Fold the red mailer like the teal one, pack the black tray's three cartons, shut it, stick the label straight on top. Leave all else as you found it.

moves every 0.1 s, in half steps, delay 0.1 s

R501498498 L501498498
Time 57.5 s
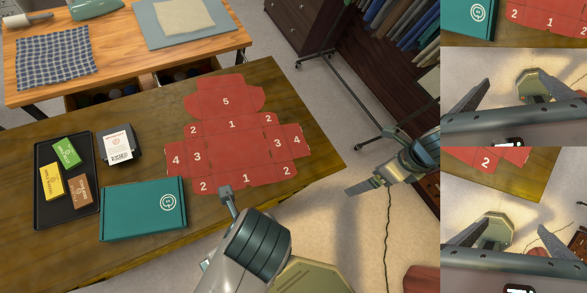C565 R620660296500600500584500554128e701605318 L517642249500600500585500553128e480588173

R501496498 L501496498
R501488498e497492501 L501488498e500492504
R501478498e497482501 L501478498e501482503
R501466498e497468501 L501466498e501468503
R501454498e497458501 L502454497e501458503
R501442498e497448501 L501442498e500450504
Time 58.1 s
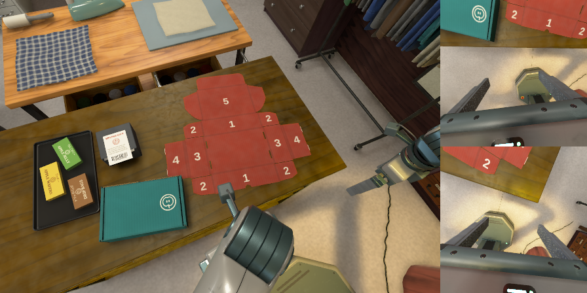C565 R620656296500600500584500554128e701601318 L516638249500600500585500553128e480583173

R501432498e497442501 L501432498e501442506
R501432498e497440501 L501432498e501440506
R501434498e497440501 L501434498e502440504
R501442498e497446501 L502442497e501444503
R502444497e497448501 L501444498e501446503
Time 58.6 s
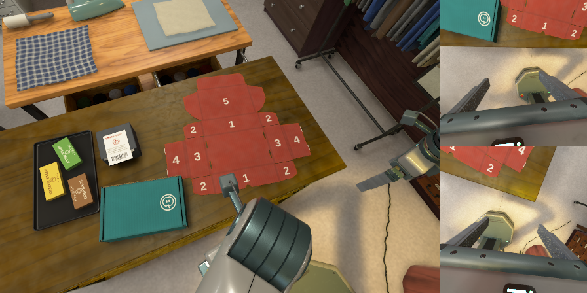C565 R620644296500600500584500554128e701591318 L516626249500600500585500553128e480574173

R502444497e497448501 L501444498e500448504
R501440498e497444501 L501440498e500446504
R501438498e497442501 L501438498e500444504
R501438498e497442501 L502438497e500442504
R501438498e497442501 L502438497e501440503
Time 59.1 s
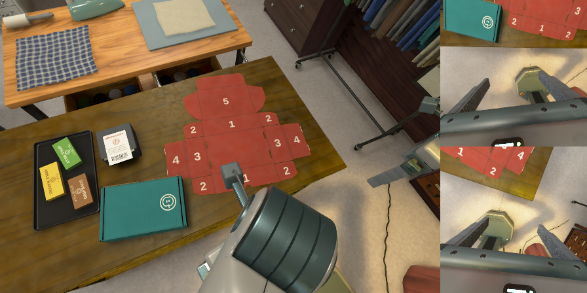C565 R620631296500600500584500554128e701577318 L516613249500600500585500553128e480560173

R501442498e497444501 L502442497e501444503
R501446498e497448501 L501444498e500446504
R502442497e497446501 L501442498e501446506
R502444497e497446501 L501444498e501446506
R501442498e497446501 L501444498e501446506
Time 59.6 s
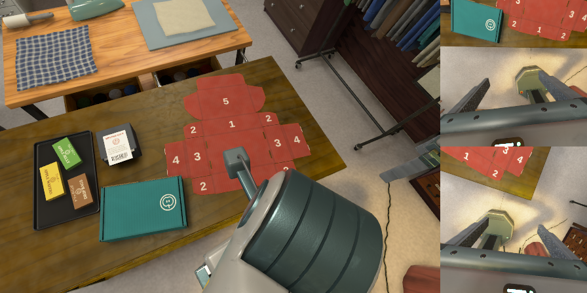C565 R620621296500600500584500554128e701568318 L516603249500600500585500553128e480550173

R501444498e497448501 L501444498e500448504
R501442498e497446501 L501442498e500446504
R501440498e497444501 L501440498e500444504
R501440498e497442501 L502440497e500442504
R501440498e497442501 L502438497e500442504
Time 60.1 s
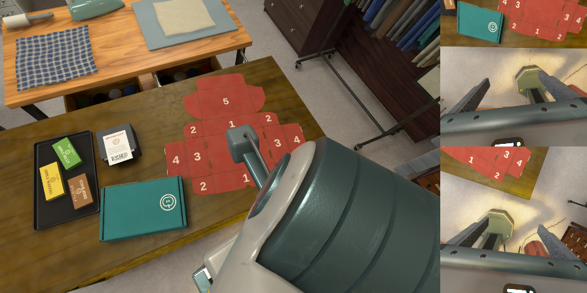C565 R620608296500600500584500554128e701554318 L516590249500600500585500553128e480537173

R502442497e499444502 L502442497e500442504
R502448497e499446502 L501448498e500446504
R502460497e499458502 L501460498e500456504
R501472498e499472502 L503472499e500470504
hold
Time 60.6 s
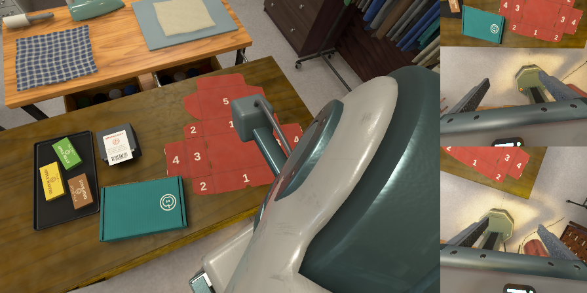C565 R620599296500600500584500554128e701545318 L516581249500600500585500553128e480528173

hold
hold
hold
hold
B502502498
B508507494
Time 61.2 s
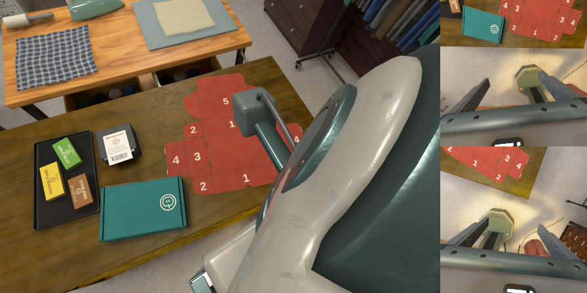C565 R620598296500600500584500554128e701544318 L517580249500600500585500553128e480526173

L499498497 B517514487
B526521481
B534527475
B541532471
B547536467
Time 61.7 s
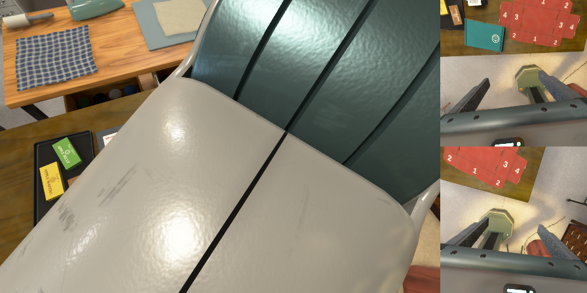C565 R613598303500600500588500547128e695544319 L506580264500600500588500547128e463526192

B550539464
B553541461
B554541460
B554541460
B552540462
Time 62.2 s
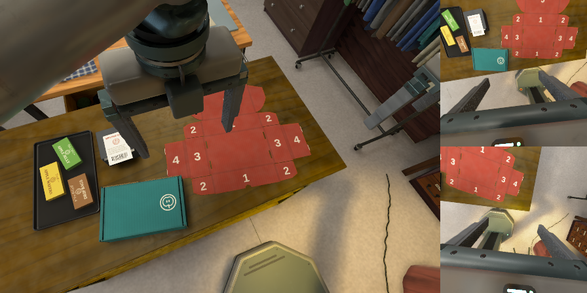C565 R600598318500600500594500534128e684544323 L488580295500600500594500534128e436526229

B549538464
B544534468
B537529472
B530524478
B522518483
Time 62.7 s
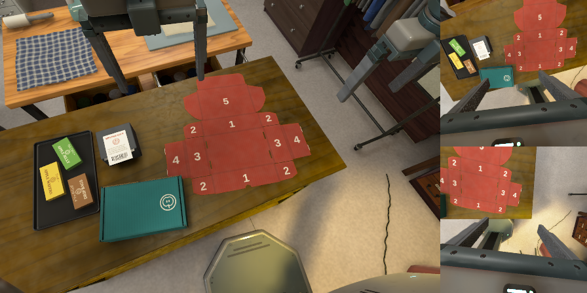C565 R591598332500600499597500524128e675543327 L477581321500600500597500524128e419525261

B513511490
B505504496
hold
hold
hold
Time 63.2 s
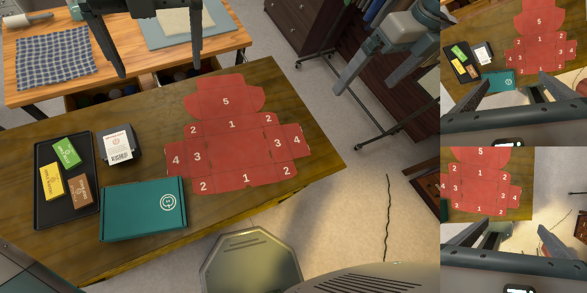C565 R590598334500600500598500522128e674543328 L476580325500600500598500522128e416525266

hold
hold
hold
hold
hold
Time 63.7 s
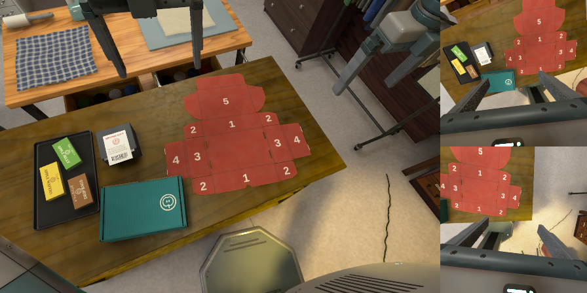C565 R590598334500600500598500522128e674544328 L476580325500600500598500522128e416526266

hold
hold
hold
hold
E509510
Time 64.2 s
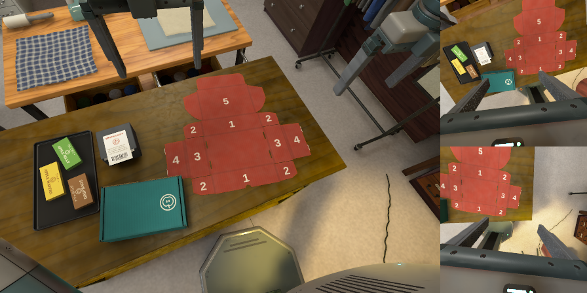C565 R590598334500600500598500522128e674543328 L476580325500600500598500522128e416526266

E528532
E549557
E558567
E547555
hold
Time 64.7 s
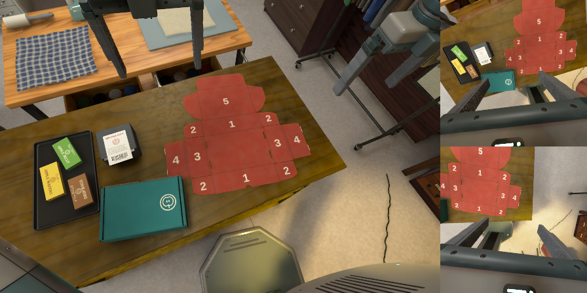C565 R590598334500600500598500522128e674543328 L477580325500600500598500522128e416526266

hold
hold
hold
hold
hold
R487536512500500500477 L504540504500500500480
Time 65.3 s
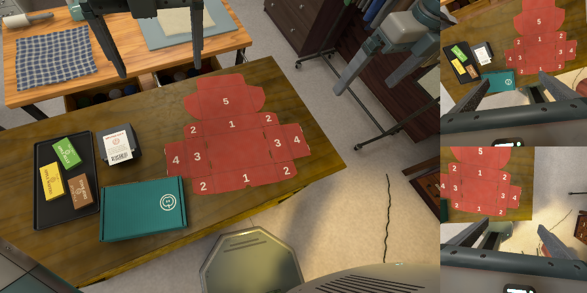C565 R590598334500600500598500522128e674543328 L476580325500600500598500522128e416526266

R473576527500500500460 L507584513500500500460
R461610538500500500469 L511622519
R456620543500500500472 L511634523500500500479
R455622545e458566526 L512636521e502564528
R457622541502500501477e455564522 L512636520502500501480e507564530
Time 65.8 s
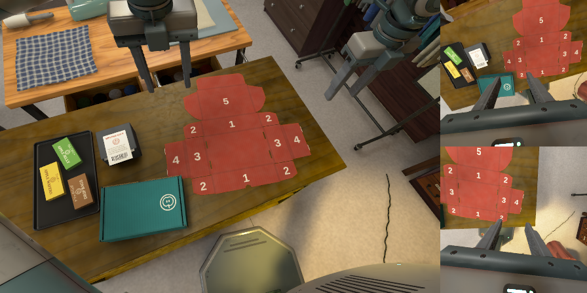C565 R583617342500600499598500522060e667555332 L478602329500600499598500522067e416536271

R458620539 L513634518e506566528
R458620539504500502477 L513636518503500499480e512568530
R459622542 L512636520
R459624542502500501487 L512636521501500498481
R461626538 L512636521
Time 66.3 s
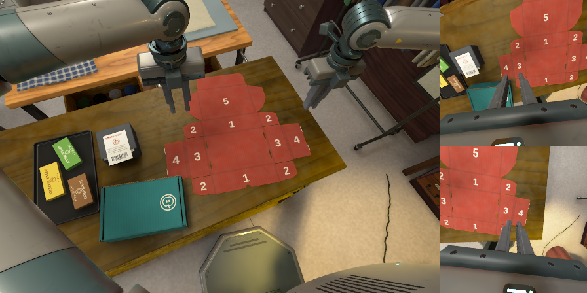C565 R575640349500600499598500522000e660565335 L480627333500600500598500522012e418546276

R464626536 L511636519500502500495
R470628529 L510636516e527574531
R474630525 L511636514502500501500e525572526
R482634518 L509636513e529576526
R487628512 L508636511e528578521
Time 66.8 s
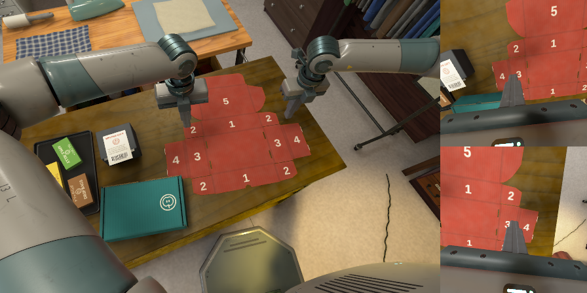C565 R569666356500600499598500522000e650580337 L482655337500600499598500521000e422561281

R493592505 L507636508e528580516
R497550501 L504630504e529576514
L504594502
R501502498
hold
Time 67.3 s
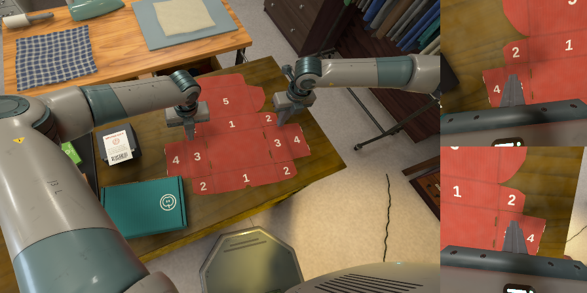C565 R567681357500600500598500522000e646589335 L483680339500600500598500522000e427577285

hold
hold
L501498498
hold
hold
R502496496 L502496496
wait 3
